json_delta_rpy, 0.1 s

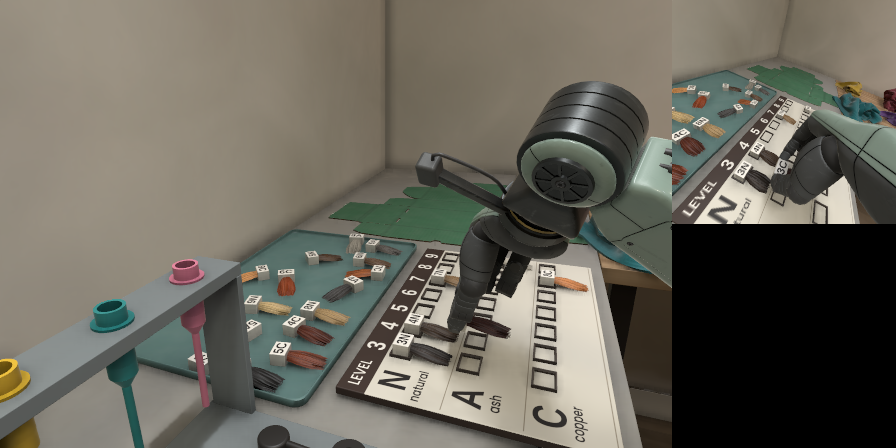R 396 219 878, 21 23 -95, 74 -67 0, 11, tips 19 36 148, 21 77 149, 8 54 76, -14 52 68. Base. Camera -6 514 1149, 89 -32 -32, -35 -94 -3

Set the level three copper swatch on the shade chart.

{"arm": {"position": {"x": -16.4, "y": -14.4, "z": -2.0}, "rotation": {"roll": 0.1, "pitch": 0.2, "yaw": -0.4}, "grip": 0.00}}
